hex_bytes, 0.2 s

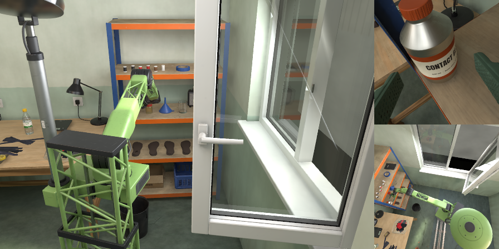R -443 882 2322, -81 50 31, 35 0 94, 94. Base. Camera 974, 0 40 91, 100 -1 0

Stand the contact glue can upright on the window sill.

8428248CC9627E573A194800800800
